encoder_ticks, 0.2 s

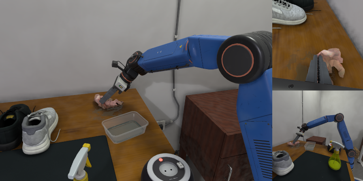R joints 71 23 91 -134 -47 -77, 684 -823 49, 63 -22 -74, -34 -94 -1, 3. Camera 772 84 562, -25 -86 -45, -96 27 1
2853,2310,3078,519,1514,1170,3

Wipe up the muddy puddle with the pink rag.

2817,2301,3092,517,1540,1196,5
